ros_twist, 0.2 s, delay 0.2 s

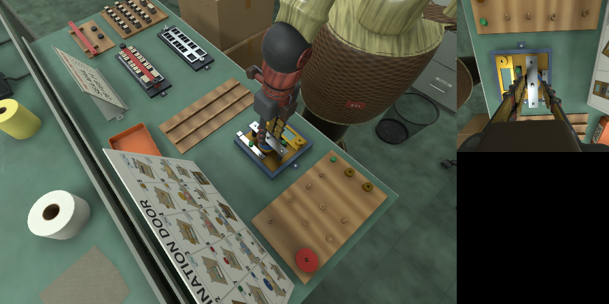R 434 -265 92, 0 0 -100, 80 -59 0, 37. Base. Camera 784 -268 635, -44 -15 -88, -24 97 -4

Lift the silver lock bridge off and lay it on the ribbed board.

twist: {linear: {x: -0.005, y: -0.001, z: 0.001}, angular: {x: 0.00, y: 0.00, z: 0.00}}
gripper: {position: 0.014}
cmd_vel: {linear: {x: 0.000, y: 0.000}, angular: {z: 0.00}}
